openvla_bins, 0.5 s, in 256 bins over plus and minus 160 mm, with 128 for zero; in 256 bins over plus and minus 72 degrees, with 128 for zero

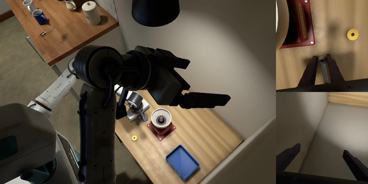R 147 -27 458, 80 5 60, -44 -63 64, 128. L 12 169 1159, 10 51 85, -77 58 -26, 28. Base. Camera 1092, -10 -51 -85

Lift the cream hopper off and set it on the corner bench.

128 128 128 128 128 128 255 127 120 113 128 128 128 84 128 128 128
